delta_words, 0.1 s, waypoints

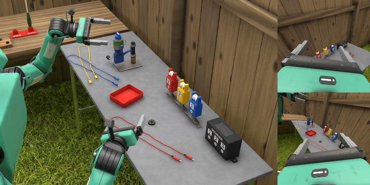R -41 851 1041, 24 7 97, 91 -37 -20, 110. L -140 736 1502, 100 7 -4, -6 34 -94, 110. Base. Camera 1153, 0 57 82, 100 0 0

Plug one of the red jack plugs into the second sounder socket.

R right 0 tipaway 0 L right 0 tipaway 0 B489513437
